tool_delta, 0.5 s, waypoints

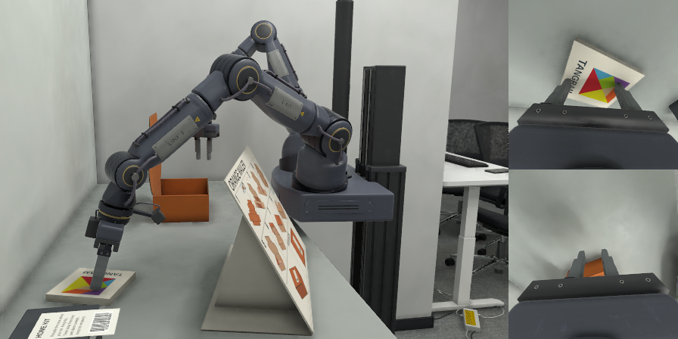R -185 275 1693, 0 100 0, 97 0 -23, 30. L -317 392 893, -28 96 -7, 23 0 -97, 83. Base. Camera 422, 0 19 98, 100 -1 0

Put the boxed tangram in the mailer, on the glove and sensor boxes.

R500500500 L566406486498501492501 B500500500
